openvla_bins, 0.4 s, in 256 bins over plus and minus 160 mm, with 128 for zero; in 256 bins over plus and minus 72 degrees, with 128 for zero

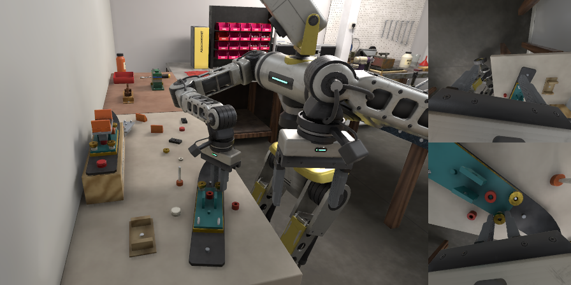R 15 123 848, -3 90 43, -73 -32 61, 23. L 159 98 506, -3 91 42, -100 -3 -1, 88. Base. Camera 514, 3 -91 -42

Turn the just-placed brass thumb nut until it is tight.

128 131 129 125 207 165 0 128 128 128 128 128 128 204 128 128 128
